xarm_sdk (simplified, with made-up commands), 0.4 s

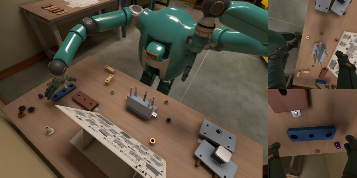R 614 -367 50, -2 -40 -92, 100 -7 1, 126, tips 0 -92 134, 12 91 136, -12 91 135. L 319 224 333, 1 0 -100, 98 21 1, 126, tips 0 75 145, 12 -74 147, -12 -74 147. Base. Camera 821 271 682, -56 -34 -75, -57 82 6
right.set_servo_cartesian([614.5, -367.4, 50.3, 179.6, 23.5, 86.0])
right.set_gripper_position(850)
right.move_thumb(0.0, -92.3, 134.4)
right.move_index(11.5, 91.0, 135.6)
right.move_middle(-11.5, 90.9, 135.3)
left.set_servo_cartesian([318.6, 223.6, 333.5, 179.7, 0.3, 102.4])
left.set_gripper_position(850)
left.move_thumb(0.0, 75.1, 145.4)
left.move_index(11.5, -74.1, 146.5)
left.move_middle(-11.5, -74.1, 146.5)
base.move(0.0, 0.0, 0.0)

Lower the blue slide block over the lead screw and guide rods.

right.set_servo_cartesian([613.0, -368.1, 35.4, 179.5, 23.6, 87.1])
right.move_thumb(0.0, -91.7, 134.6)
right.move_index(11.5, 91.5, 134.9)
right.move_middle(-11.5, 90.7, 135.9)
left.set_servo_cartesian([318.7, 223.7, 333.3, 179.7, 0.3, 102.4])
